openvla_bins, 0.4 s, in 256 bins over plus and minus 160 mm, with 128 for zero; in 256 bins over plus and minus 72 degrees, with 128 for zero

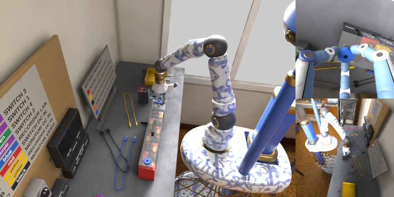R 67 16 1351, -1 74 67, -38 62 -69, 25, tips 0 -19 145, 19 10 146, -17 11 145. Base. Camera 1075, 2 -74 -67

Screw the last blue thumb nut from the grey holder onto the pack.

129 128 128 127 193 187 18 128 128 128 127 129 128 128 128 128 128 128 128
